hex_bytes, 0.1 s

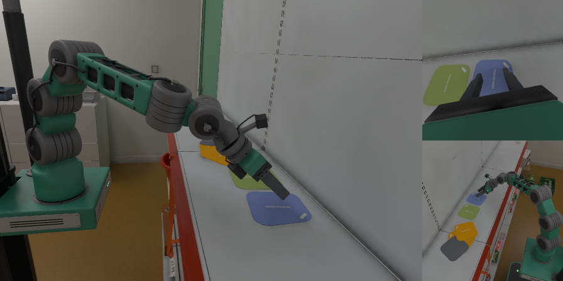R 178 303 556, 69 69 21, 31 -2 -95, 55. Camera 1417, 2 33 95, 100 -6 0

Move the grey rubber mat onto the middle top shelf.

8116DA7FC85380978B807
